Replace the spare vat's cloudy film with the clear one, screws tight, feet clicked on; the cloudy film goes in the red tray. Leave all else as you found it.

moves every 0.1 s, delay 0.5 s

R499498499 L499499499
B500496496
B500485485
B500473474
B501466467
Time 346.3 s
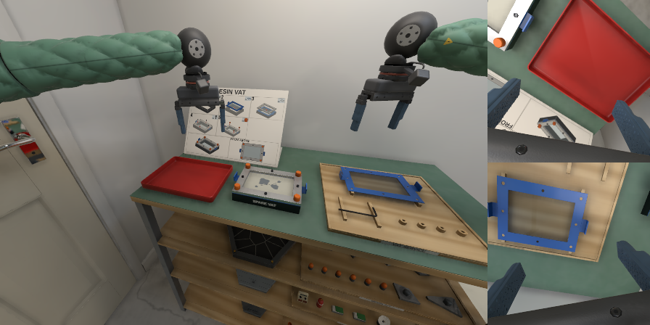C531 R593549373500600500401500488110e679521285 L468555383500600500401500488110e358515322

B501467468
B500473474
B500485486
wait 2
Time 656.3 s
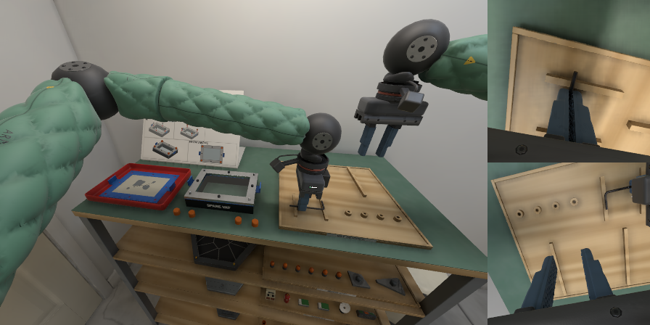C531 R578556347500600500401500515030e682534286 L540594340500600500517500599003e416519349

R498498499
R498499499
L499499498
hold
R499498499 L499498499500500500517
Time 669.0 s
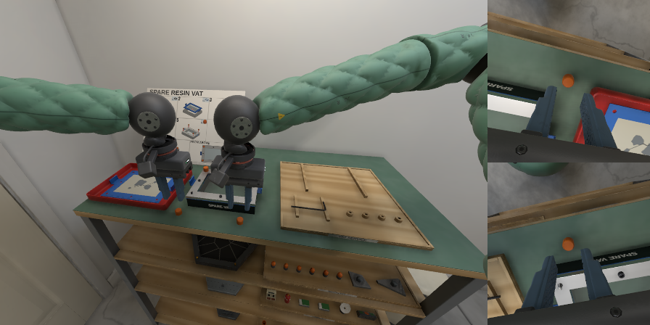C531 R497584331500600500401500516030e618500343 L454584339500600500401500515030e337510296

R501530499e494517512 L501530499500501501500
R501529500e494515511 L501529500
R501518500 L501518500
R501510498 L501510498
R501507497 L500507498
L500503499
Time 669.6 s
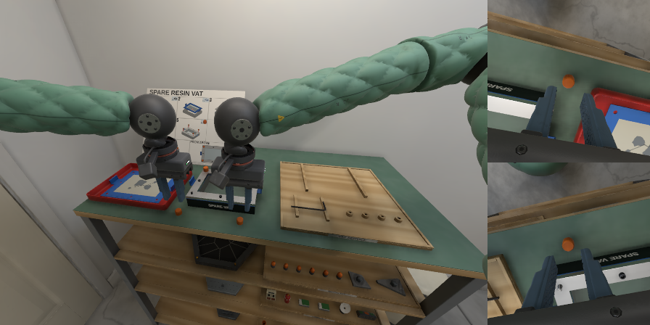C531 R497589331500600500401500516030e617503346 L454589339500600500401500515030e337513299

hold
R501499500
R501499499500500500470 L501499499500500500470
R500499499
hold
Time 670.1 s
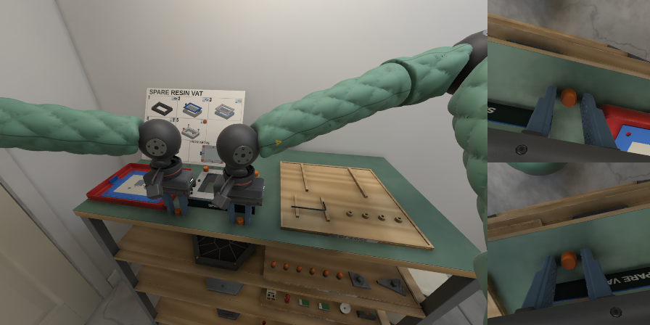C531 R497597331500600500401500516030e616506348 L454598339499600500401499516030e337516300

hold
R501499499
hold
hold
hold
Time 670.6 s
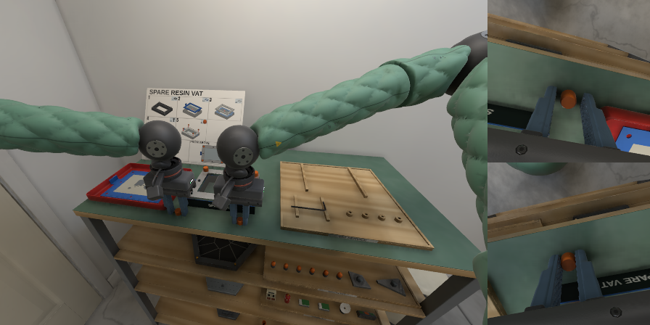C531 R497597331500600500401500516017e616506348 L454598339499600500401500516017e337516300

R501477499 L501476499
R502457501e510485486 L503456501e502483492
R510461511e518491484 L511460509501500500500e511483503
R518476522e524504488 L519476519e519489517
R519490526e522511493 L521490523e521494522
R515496521e515510496 L517496519
R508498510e508506499 L509498509
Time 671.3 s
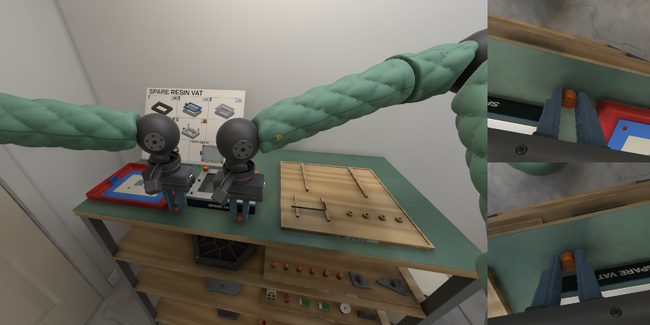C531 R497588331500600500401500516017e618502344 L454589339500600500401500516017e338512297

R502498501
hold
hold
R500502499 L499503500
R500506500 L500506501
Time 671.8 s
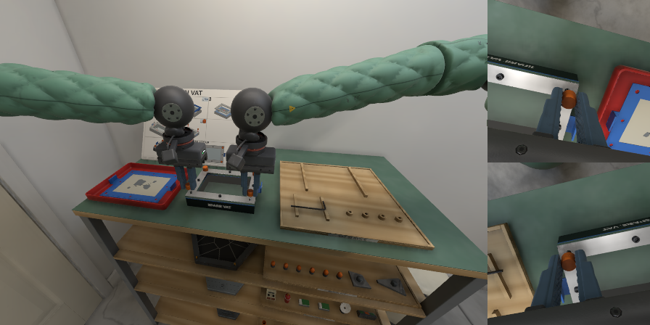C531 R504582342500600499401500516017e628504339 L462582348499600500401499516017e345507304

R499506499 L500506500
R499504499 L500504499
R500503498 L500503498500500499500
R501503498 L500503499
R500504499 L500504499
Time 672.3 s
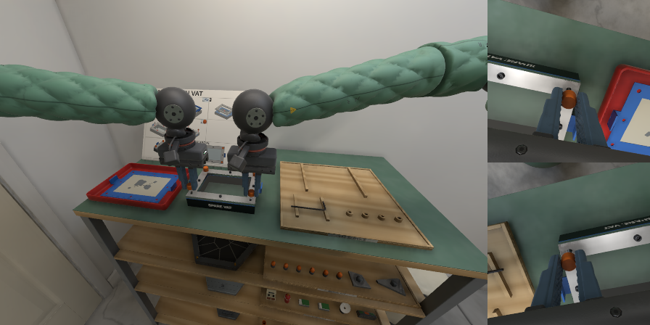C531 R505584342500600500401500516017e628504340 L462584349500600500401500516017e346508305

R500504500 L501504499
R500505499 L500505499
R500504499 L500504499
R500506499 L500505499
R500507499 L500507499
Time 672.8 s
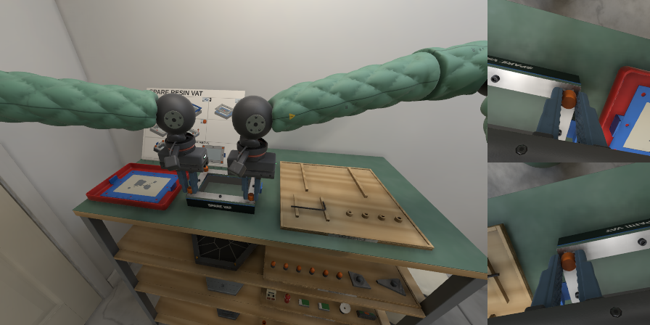C531 R504586342500600500401500516017e627506341 L462586349501600500401501516017e345510306

R500507499
hold
R500504499 L500503499
R500502499 L500501499
R500500499e500501501 L500499499
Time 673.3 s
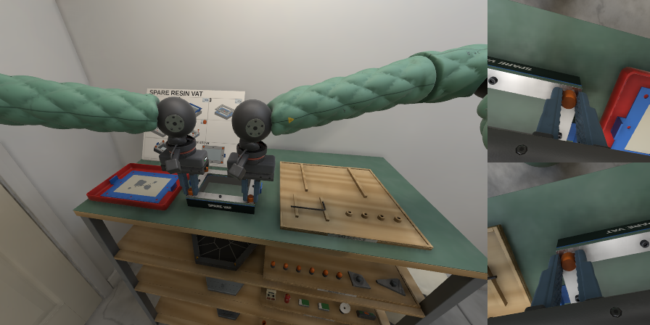C531 R504587342500600500401500516017e627507342 L462588349500600501401500516017e345511307

R500498499e500499500 L500497499
hold
hold
hold
hold
R500499499500500500513 L500498499500500500513
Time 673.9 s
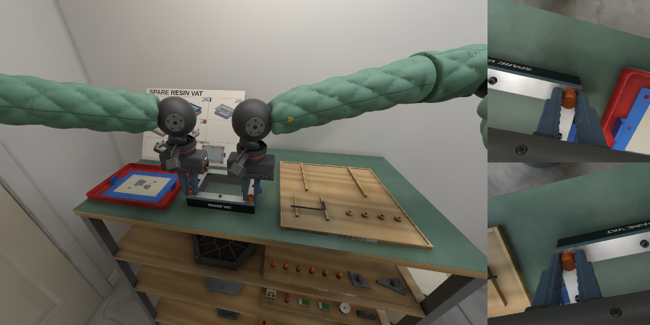C531 R504587342500600500401500516017e627506341 L462587349500600500401500516017e345511306

hold
hold
hold
R500498499 L500498499
R501490499 L500491499
R503481499501500500520 L498481500500500500520e500494497
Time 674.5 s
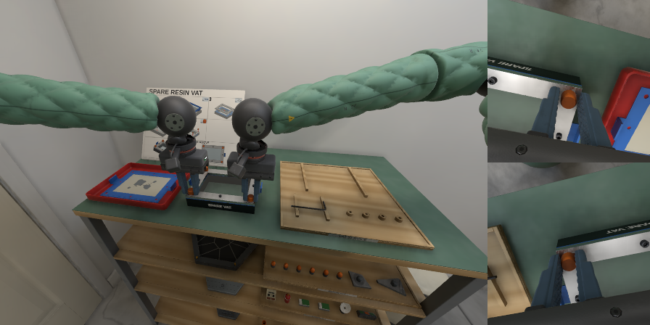C531 R504587342500600500401500516030e627505341 L462587348500600500401500516030e345511306

R515473498 L487473502e492494488
R529468496 L473468505e484498479
R539468495 L463468508e478504474
R543470496 L458470510e477507473
R539475497 L462476509e481507478
R533480497 L468480508e487505483
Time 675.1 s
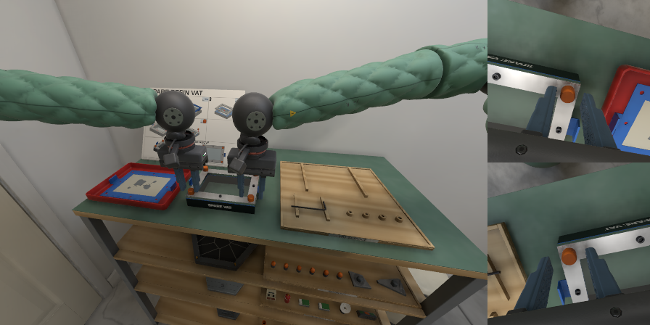C531 R506582341500600501401500516050e631503337 L461582349500600500401500516038e343508302

R527484497 L474484507
R520488498 L481488505
R510493498 L490492502
R503497499
hold
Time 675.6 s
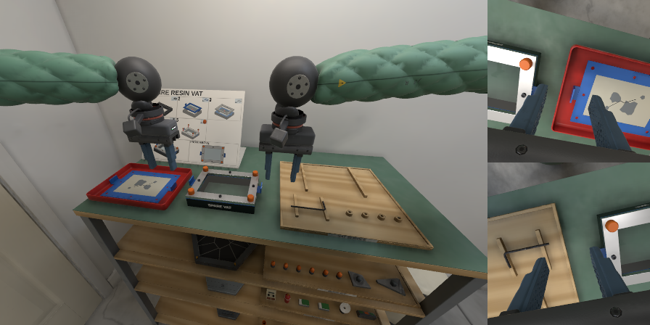C531 R526567340500600501401499516050e652507321 L441567354501600500401501516050e332510288

hold
hold
hold
hold
L500498498
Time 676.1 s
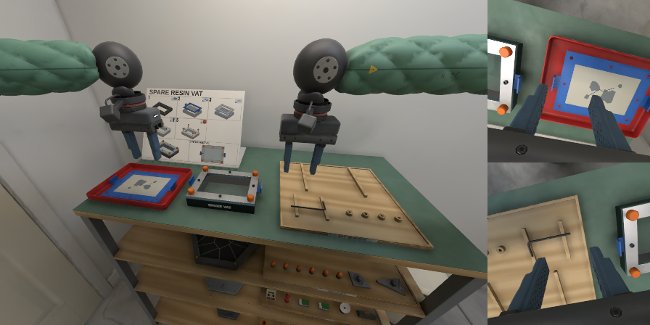C531 R533562340500600501401500516050e657509316 L434563356500600500401500516050e330511285

hold
hold
L500499499
hold
hold
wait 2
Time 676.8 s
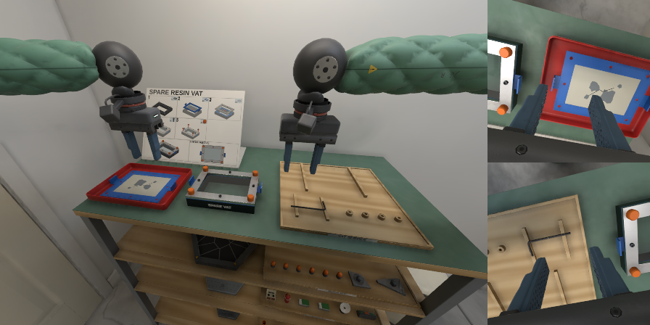C531 R533563340500600501401500516050e656509316 L434563356500600500401500516050e330511285

hold
hold
hold
hold
hold
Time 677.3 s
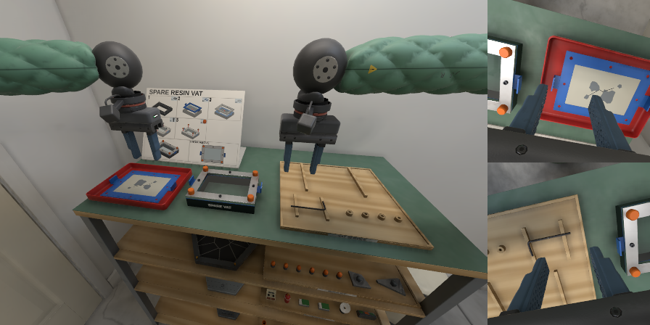C531 R533563340500600501401500516050e656509316 L434563356500600500401500516050e330511285

hold
hold
hold
hold
hold
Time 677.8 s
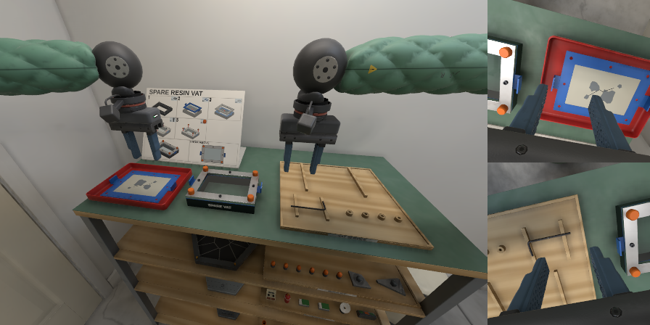C531 R533563340500600501401500516050e656509316 L434563356500600500401500516050e330511285

done
